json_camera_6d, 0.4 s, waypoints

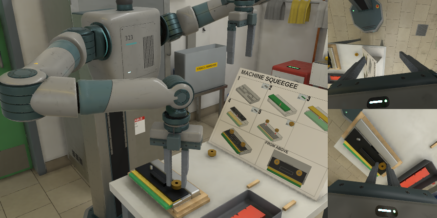R 35 197 845, 2 92 39, 97 7 -22, 29. L 285 -196 1161, 2 92 40, 66 -31 68, 128. Base. Camera 579, -2 -92 -39
{"right": {"position": [0.035, 0.197, 0.845], "rotation": [0.228, -0.385, 0.894, 0.974, 0.072, -0.217], "gripper": 0.029}, "left": {"position": [0.285, -0.196, 1.161], "rotation": [-0.747, -0.249, 0.616, 0.664, -0.308, 0.681], "gripper": 0.128}, "base": [0.000, 0.000, 0.000]}

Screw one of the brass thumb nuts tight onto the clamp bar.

{"right": {"position": [0.035, 0.197, 0.846], "rotation": [0.957, -0.131, 0.259, 0.290, 0.372, -0.882], "gripper": 0.000}, "left": {"position": [0.285, -0.196, 1.161], "rotation": [-0.747, -0.249, 0.616, 0.664, -0.307, 0.681], "gripper": 0.128}, "base": [0.000, 0.000, 0.001]}
